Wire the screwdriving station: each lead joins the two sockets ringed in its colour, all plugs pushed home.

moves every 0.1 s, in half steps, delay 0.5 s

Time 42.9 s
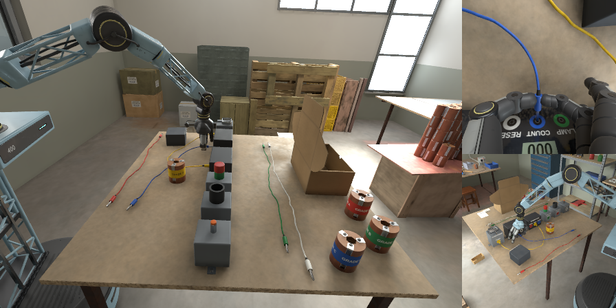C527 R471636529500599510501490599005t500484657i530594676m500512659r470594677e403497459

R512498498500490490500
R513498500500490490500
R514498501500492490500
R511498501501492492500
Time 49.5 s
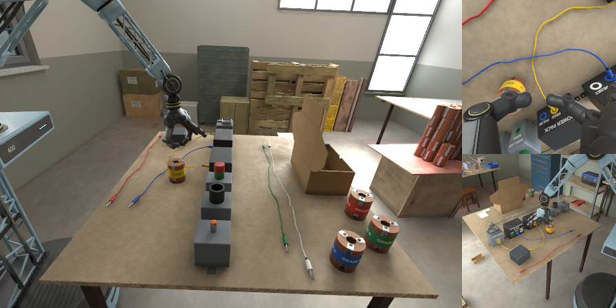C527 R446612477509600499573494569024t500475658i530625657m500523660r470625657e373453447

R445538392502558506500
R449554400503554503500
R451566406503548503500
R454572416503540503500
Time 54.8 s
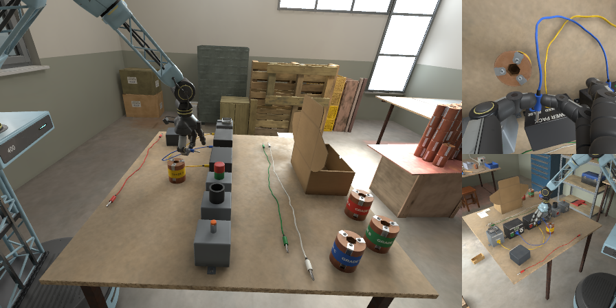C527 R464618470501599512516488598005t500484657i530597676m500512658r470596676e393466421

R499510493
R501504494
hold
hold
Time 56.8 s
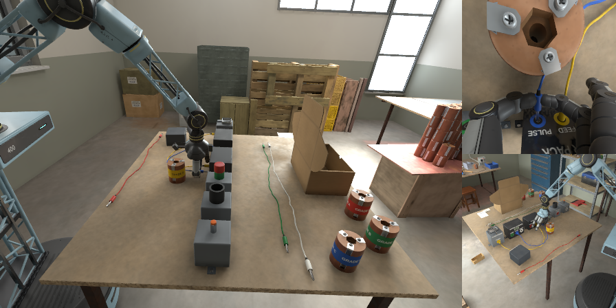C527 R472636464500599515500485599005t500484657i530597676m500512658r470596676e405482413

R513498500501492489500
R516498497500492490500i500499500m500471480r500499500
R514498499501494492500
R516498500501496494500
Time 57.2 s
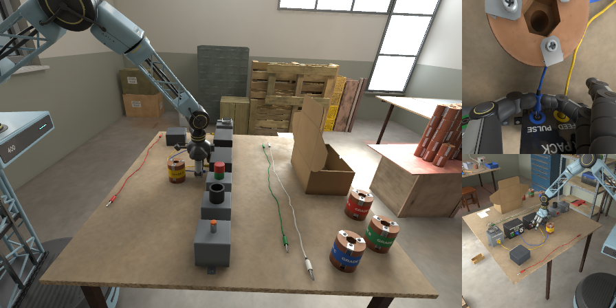C527 R474636464502599515496485599005t500484657i530597676m500512658r470596676e405482413

Ri500498500
hold
hold
R504500499t500512492m500479488
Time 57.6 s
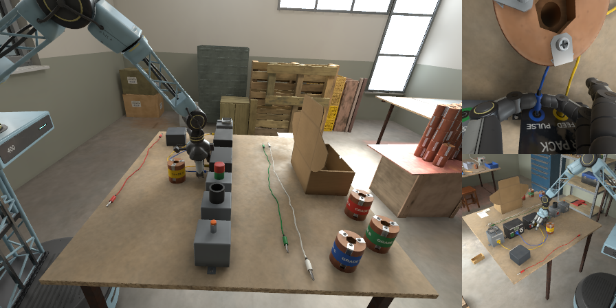C527 R476636464508598516490485598005t500484657i530596676m500512659r470595676e404481413

R502500499500500500500t500503499i500501500m500494498
R500498500t500499500m500499500
R497498500502496499500m500500499
R487496500502494496500t500499499m500500499
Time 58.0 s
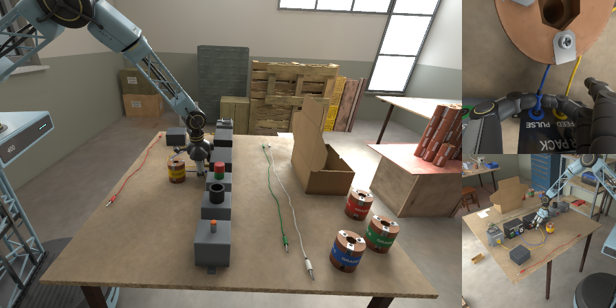C527 R476636464508598516490485598005t500484657i530594676m500512659r470595676e404481413

R479496499501492494500t500504499i500529482m500495498r500529481
R476498499501494494500t500512495i500524486m500482490r500524486
R484504500500496497500t500518490i500512493m500472482r500513493
Rt500516491i500494504m500476484r500492505
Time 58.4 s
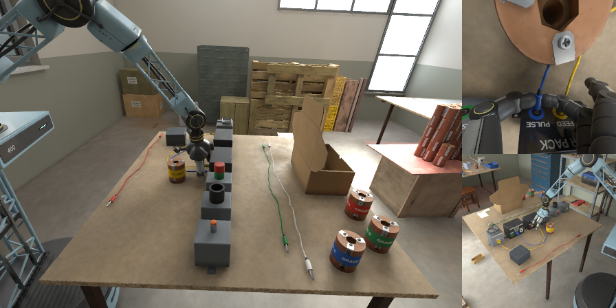C527 R476636464509598516489485598009t500482657i530595676m500514660r470595676e404480412

R498502501t500516490i500492506m500477485r500492506
Rt500518488i500492505m500475483r500493504
Rt500520487i500492505m500473481r500493504
Rt500521486i500494504m500472480r500494504
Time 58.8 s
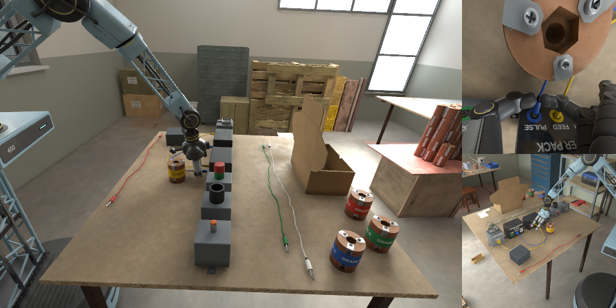C527 R472636464511598517485485598001t500485657i530618663m500509658r470618663e402478412

Ri500494503r500493504
R500500500t500521486r500494503
R506500501500496497500i500498501r500497501
R513500500i500496502m500471479r500497501
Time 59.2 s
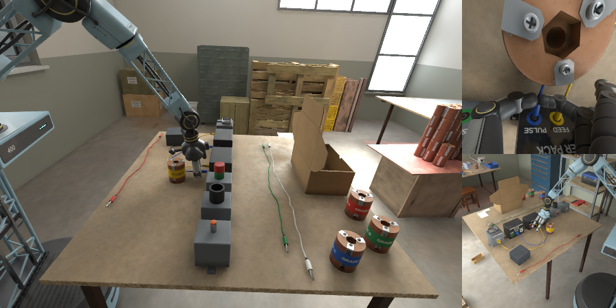C527 R472636464511598517485485598000t500486657i530607671m500508657r470607670e402478412

R521500501i500496502r500497501
R527500501
R533498502r500496501
R540498501i500498501
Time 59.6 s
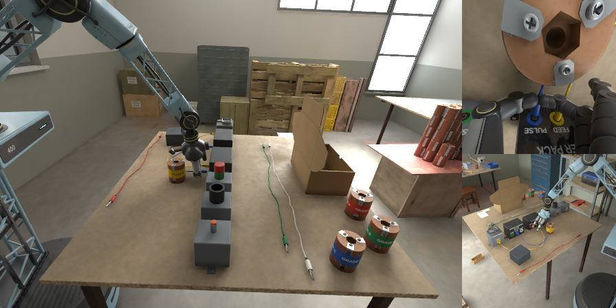C527 R472636464511598517484485598000t500486658i530601674m500508658r470599675e402478412

R545498502
R545500502
R536500499
hold
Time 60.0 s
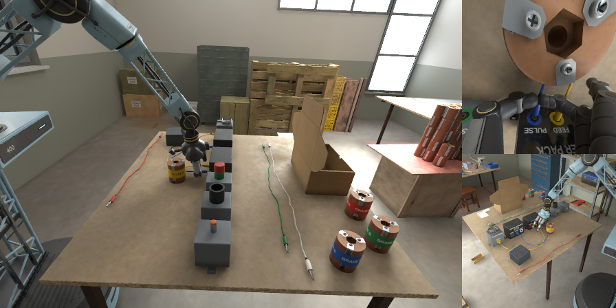C527 R472636464511598517484485598000t500487658i530597675m500509658r470596676e403479412

hold
R514500499
R497500500
R494500499
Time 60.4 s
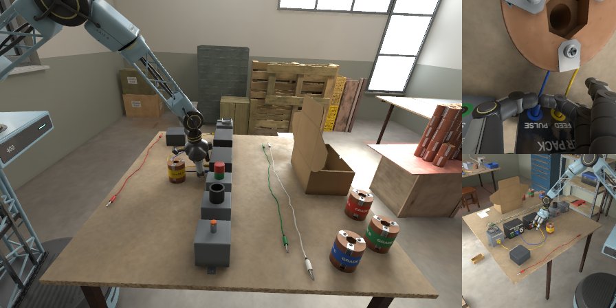C527 R475636464511598517484485598000t500487658i530596676m500509658r470594676e404480412

R494502499m500471479r500501500
Rt500514490i500507496m500480486r500508497
R499502498t500500498i500520488m500498497r500521488
Rt500490499i500521487m500512501r500521487
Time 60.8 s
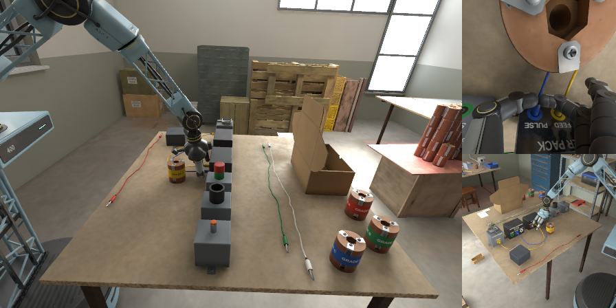C527 R475636464513598517485485598000t500486658i530596676m500509658r470594676e403479413

R496500498t500488500i500516489m500515502r500520487
R493500498t500488501i500513490m500516503r500514489
R494498499t500494501m500508502
R497496500t500498500i500506495m500502501
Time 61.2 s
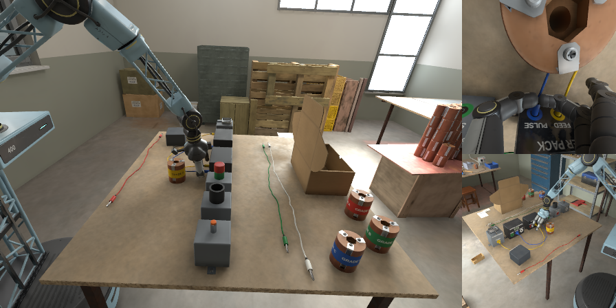C527 R475636464512598517484485598000t500486658i530603673m500509658r470602673e403479412

R497492500m500499500r500503497
R489474496500502500500t500501500m500498500r500503497
R480452491500508500500i500502498r500503497
R469422484497522500500
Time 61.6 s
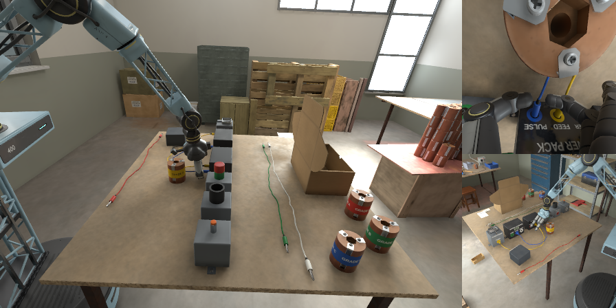C527 R474636464512598517483485597026t500475658i530623659m500524660r470621660e403479412

R455406477495538504500r500503497
R432416468495550507500r500503497
R409442453495556507500r500503497
R397470447495560507500
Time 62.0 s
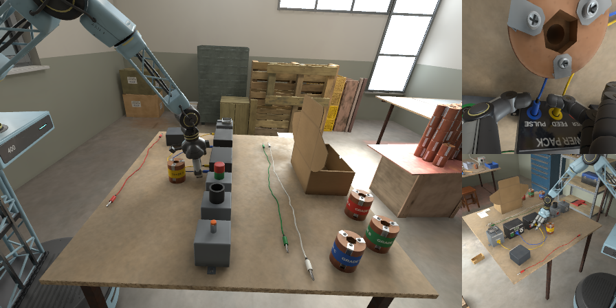C527 R471630463513598517485485598025t500475658i530622659m500523660r470619662e399474412

R396486446496564508500r500505496
R397496447498564510500r500506495
R399500446498564510500
R399506446498564510500r500505496
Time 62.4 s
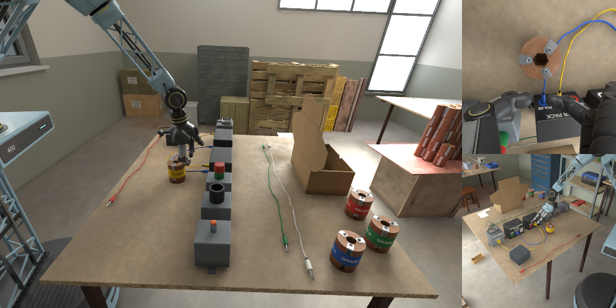C527 R458614456514599510518488598024t500475658i530623659m500522660r470616664e382456418

R400514448498564510500r500505496
R401526446500564510500r500505496
R401538446502564509500r500503497
R404552449502562509500
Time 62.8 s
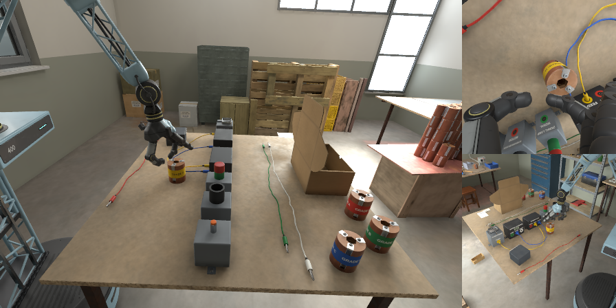C527 R436612444512599502561491579024t500475658i530623659m500522660r470619662e369446424

R408564451502556509500
R416572455501548507500
R429568460501538504500
R453552474503522503500
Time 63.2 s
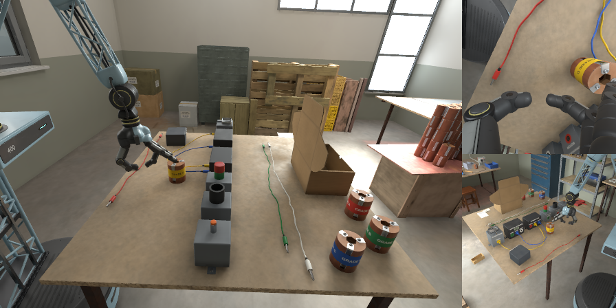C527 R415617432506600499591495542024t500475658i530623659m500522660r470623659e364443427

R476534486501508502500
R489518493
R494508499
R500502500500500500500
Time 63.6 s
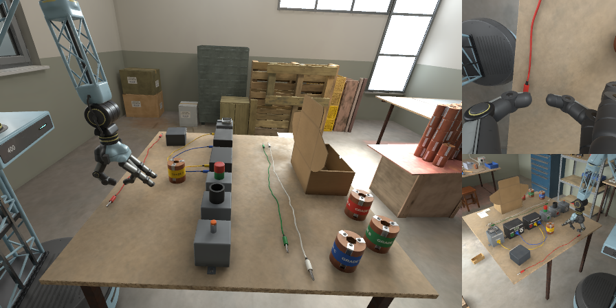C527 R398632423501600499600499507024t500475658i530623659m500522660r470624657e373449424

hold
R500500500
hold
hold
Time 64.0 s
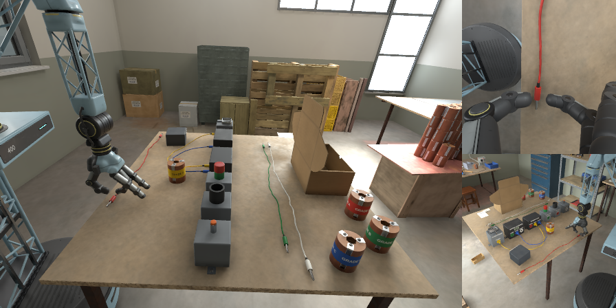C527 R394637421500600499600500503024t500475658i530623659m500522660r470624657e378452421

hold
R500518500500504500500
R500534500500508500500
R499538498
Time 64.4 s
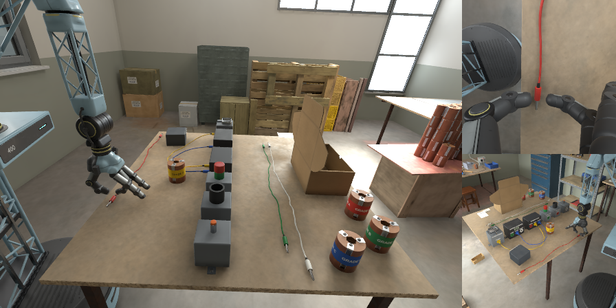C527 R394637421500600499600500503024t500475658i530623659m500522660r470624657e379453421

R499528498t500502500i500502498m500498500
R497518500t500505500m500495500
R500510500m500495500
Rm500495500
Rt500503500m500495500
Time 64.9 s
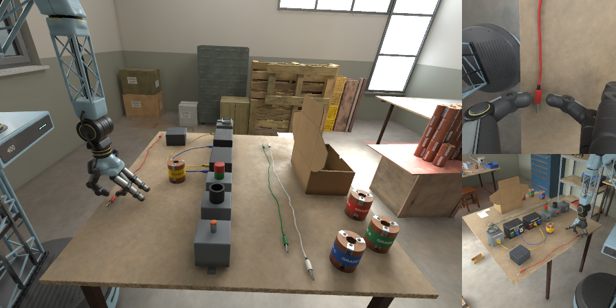C527 R394641421500600499600500499024t500475658i530623659m500522660r470624657e384457421

hold
Rt500503500m500496500
Rt500503501m500501501
R500504500t500502499i500502498m500495498r500499501
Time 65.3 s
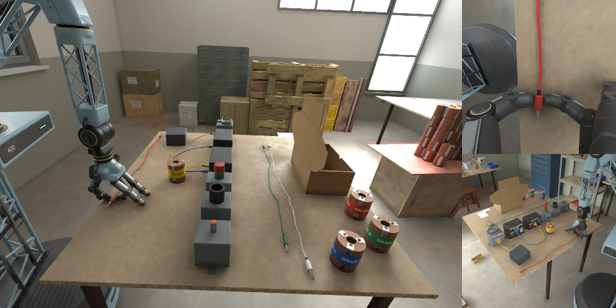C527 R394644421500600500600500499016t500479658i530622659m500518660r470624657e386459420

Rt500509494i500499501m500483490r500494505
Rt500516490i500495504m500472481r500493506
Rt500518489i500492506m500471479r500492506
Rt500519489i500491507m500471480r500492506
R500498500501500502500r500492506
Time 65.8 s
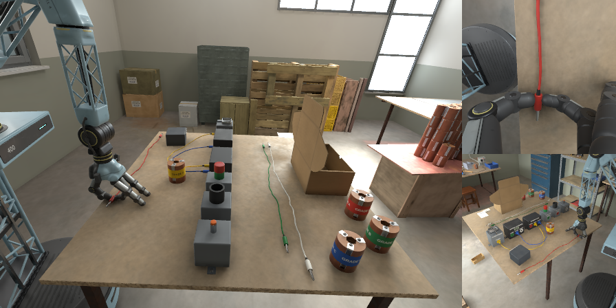C527 R394644421500600500600500499010t500482657i530622660m500515660r470624657e386459420

R506480498501498502500t500519489i500492506r500492506
R518458493498490501500i500492506m500471480r500492506
R544436487500474500500i500492505r500492505
R569426480500456500500i500492505r500492505
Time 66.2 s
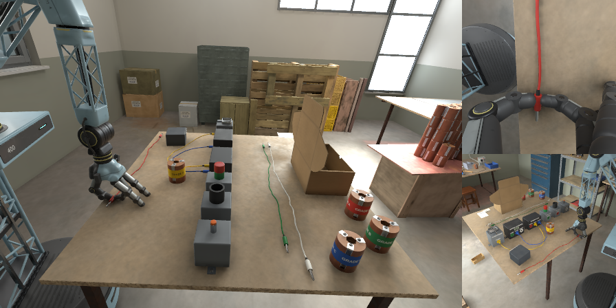C527 R394645421501600500600499499005t500483656i530619662m500511658r470619662e386460420

R584432470500444497500i500492505r500492505
R587444467500438497500t500519488i500492504r500492505e471478452
R589460466500438497500i500494503r500492504e489494442
R589474463503438497500e504508432
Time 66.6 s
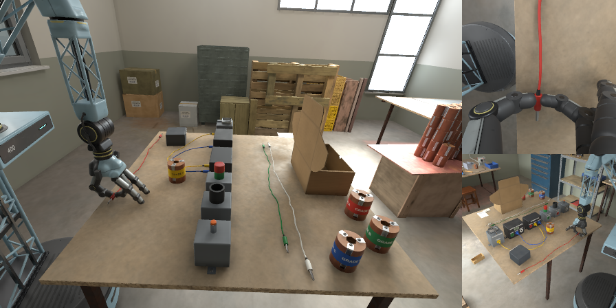C527 R399637420502600500600498508005t500483657i530611668m500512659r470610668e379453419

R588490462503438497500i500495502e517520424
R588500462503438497500r500497501e526530422
R590510465503438497500
R591518469503438497500
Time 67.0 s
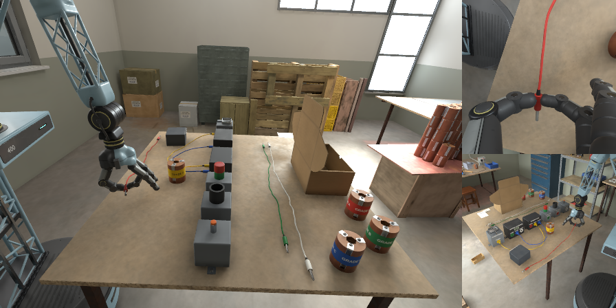C527 R417624413503600501587497550005t500483657i530601674m500512659r470600674e372447409

R594528472505438496500
R598538474506438498500
R599544478504444499500
R593544483503454497500
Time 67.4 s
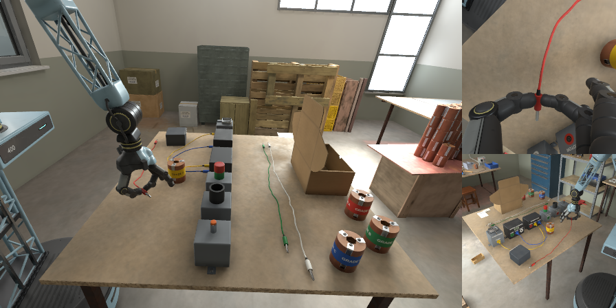C527 R436624406503600505555494583005t500483657i530596675m500512659r470596676e377453393

R568532491500470497500
R542520494500488497500
R520508499
R510504500500500500500
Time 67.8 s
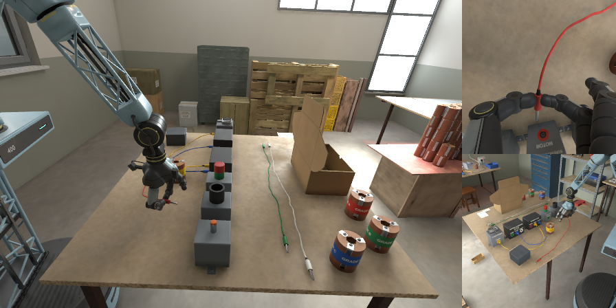C527 R456631400500600509514491599005t500483657i530596676m500512659r470595676e388469378

hold
R500500500499500498500
R498498501500500497500
hold
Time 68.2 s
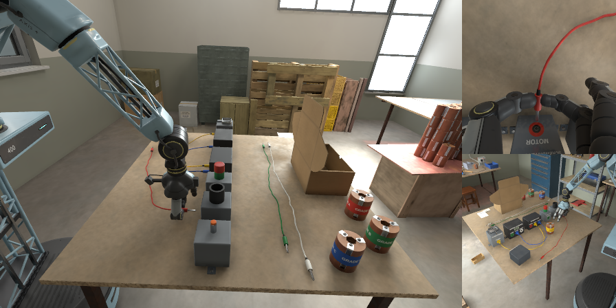C527 R467636399500599510500490599005t500483657i530596676m500512659r470595676e394478374

hold
hold
R500500500
R504500499
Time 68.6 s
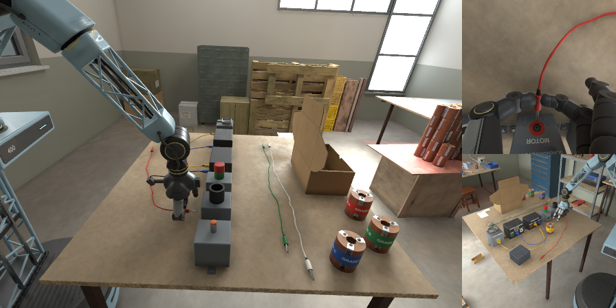C527 R467636399500600510500490600005t500483657i530596676m500512659r470595676e394478374

R508498501500500503500
R510498502
R511498501
R510500500
R510500500
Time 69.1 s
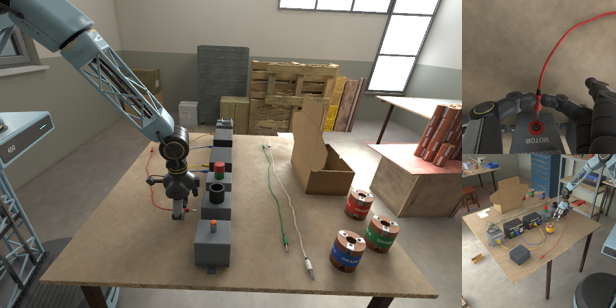C527 R467636399500599510500490599005t500483657i530596676m500512659r470595676e394478374

R511500501
R513498500
R513498500
R510500500
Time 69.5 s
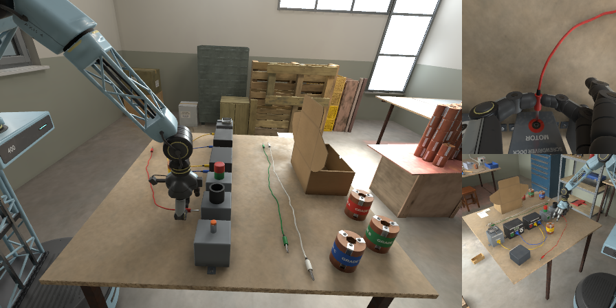C527 R469636399499599510500490599005t500483657i530596676m500512659r470595676e396480374

R511500501
R511500501500500497500
R511500501501496494500
R510500500501490492500
